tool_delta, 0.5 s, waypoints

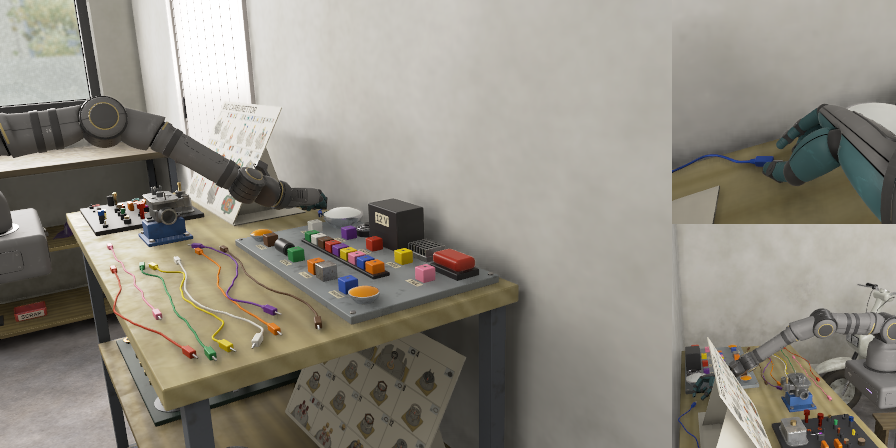R -71 349 1445, 18 59 79, 98 -9 -16, 12, tips 13 22 105, 13 56 105, 5 36 63. Base. Camera 378, -2 26 96, 100 6 0

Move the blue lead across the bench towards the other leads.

R494502524498500502501t500500500i500500500m500500500 B500500500
